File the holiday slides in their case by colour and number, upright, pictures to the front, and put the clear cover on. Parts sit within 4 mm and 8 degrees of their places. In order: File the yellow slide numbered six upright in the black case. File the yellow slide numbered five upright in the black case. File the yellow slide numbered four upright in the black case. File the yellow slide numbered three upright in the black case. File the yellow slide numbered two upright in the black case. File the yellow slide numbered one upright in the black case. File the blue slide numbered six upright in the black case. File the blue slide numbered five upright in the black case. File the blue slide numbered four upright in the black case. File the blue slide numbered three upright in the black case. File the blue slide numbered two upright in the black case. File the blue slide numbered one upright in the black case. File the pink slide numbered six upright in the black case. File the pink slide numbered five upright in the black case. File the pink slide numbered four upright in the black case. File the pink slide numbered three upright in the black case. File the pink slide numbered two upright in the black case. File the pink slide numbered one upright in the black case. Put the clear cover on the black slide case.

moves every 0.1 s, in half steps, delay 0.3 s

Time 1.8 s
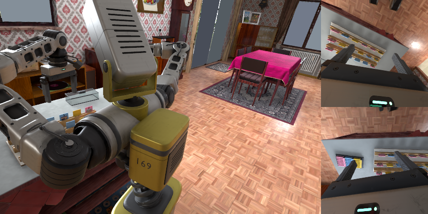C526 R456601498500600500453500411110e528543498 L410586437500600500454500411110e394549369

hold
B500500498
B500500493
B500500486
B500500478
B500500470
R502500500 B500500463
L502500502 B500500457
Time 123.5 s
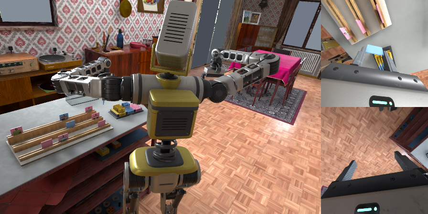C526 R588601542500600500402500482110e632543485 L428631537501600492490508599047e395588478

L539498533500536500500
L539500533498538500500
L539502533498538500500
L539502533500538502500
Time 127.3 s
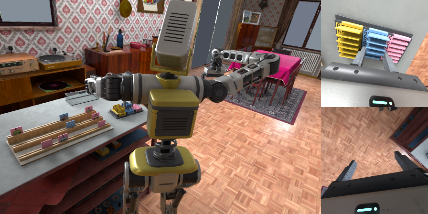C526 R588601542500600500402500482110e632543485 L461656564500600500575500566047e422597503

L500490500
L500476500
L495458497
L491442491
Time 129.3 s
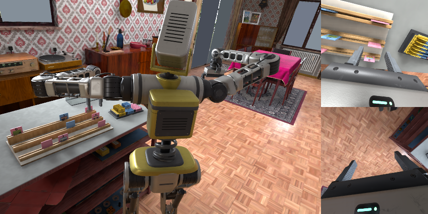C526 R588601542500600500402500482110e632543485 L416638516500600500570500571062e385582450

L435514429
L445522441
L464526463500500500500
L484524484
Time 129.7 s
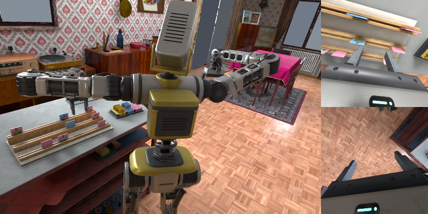C526 R588601542500600500402500482110e632543485 L400639499500600500569500573062e385572429

L495518497
hold
hold
hold
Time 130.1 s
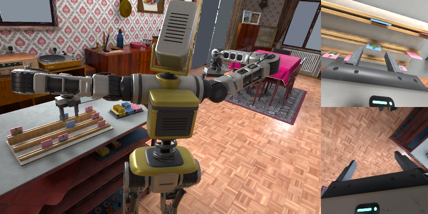C526 R588601542500600500402500482110e632543485 L392644490500600500568500573062e388567421

L500514502
L498528502500500502500
L498534500
L498530500
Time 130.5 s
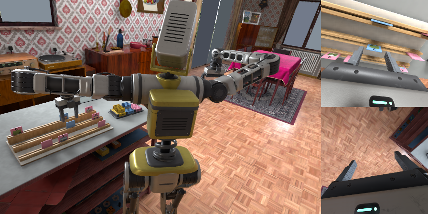C526 R588601542500600500402500482110e632543485 L392645490500600500568500573062e387567422

L500516500
L500506500
hold
L500500500500500500482
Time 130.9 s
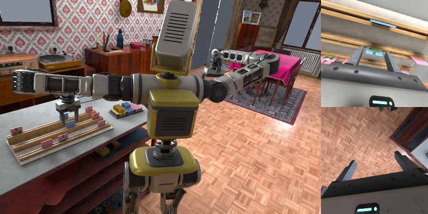C526 R588601542500600500402500482110e632543485 L391651490499600500568500573062e387568424

hold
hold
hold
hold
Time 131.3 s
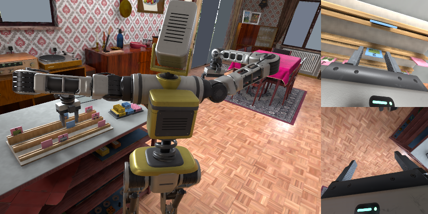C526 R588601542500600500402500482110e632543485 L391652490499600500568500573062e387569424

L500500500500500500495
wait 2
L500484500
L500464500
L505444503500498500500e504498485
L509432509500494500500
L521436521500482498500
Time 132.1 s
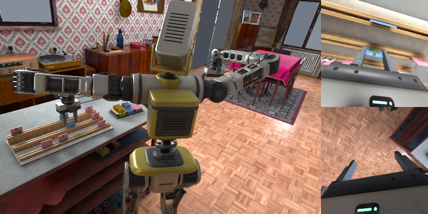C526 R588601542500600500402500482110e632543485 L391652490499600500568500573047e387568424

L531450530500470498500
L533468536500464500500
L531482532500462500500
L529488530502462498500
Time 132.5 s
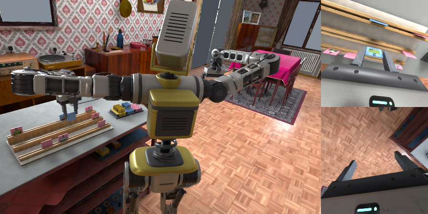C526 R588601542500600500402500482110e632543485 L394638492500600500563500577047e387568422

L529492530502462498500
L529494530502462500500
L531496530502462500500
L531496530502462500500
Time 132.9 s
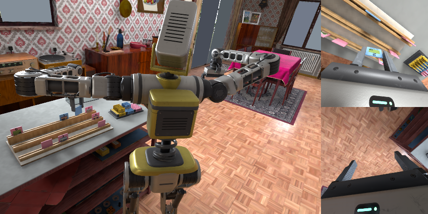C526 R588601542500600500402500482110e632543485 L400632499500600501540499592047e386571429

L531498530502462500500
L529498532502462500500
L529500532502462500500
L529500530502462500500
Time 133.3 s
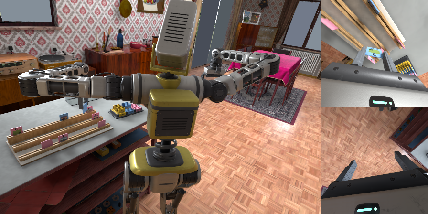C526 R588601542500600500402500482110e632543485 L407631506500600502512498599047e385575436

L529500530502462500500
L529500530502462500500
L531500530502462500500
L531500530502462500500
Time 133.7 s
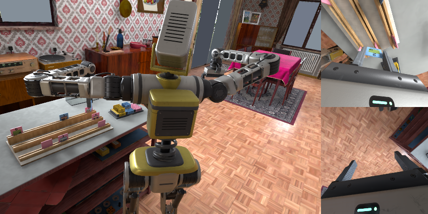C526 R588601542500600500402500482110e632543485 L413631512499600503484497599047e384579445

L529500530500462502500
L529500530500462502500
L529500530502462502500e510506543
L529500530502462500500
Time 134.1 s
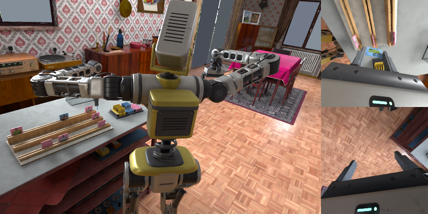C526 R588601542500600500402500482110e632543485 L420631519498600504457495590047e386582454

L529500530502460500500
L528500528500462502500
L528500528500462502500
L530500528502462502500
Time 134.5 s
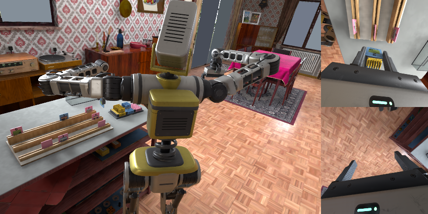C526 R588601542500600500402500482110e632543485 L426631526496600504433494574047e388585464

L529500530502462502500
L529500530500462500500
L529500530500462500500
L529500530502462502500
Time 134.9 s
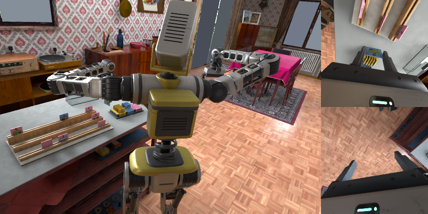C526 R588601542500600500402500482110e632543485 L432631532494600504415493552047e392587473

L531500530502462502500
L530500528500462502500e526496539
L528500528500462502500e524484537
L529500530500462502500e528486538
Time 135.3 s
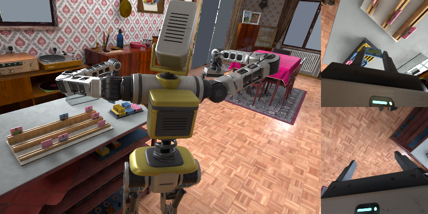C526 R588601542500600500402500482110e632543485 L438631537492600502405492529047e398589482

L530500528500462500500e529498534
L530502528500462500500e531496534
L528504528500462502500e529486532
L528504528500462502500e531488532
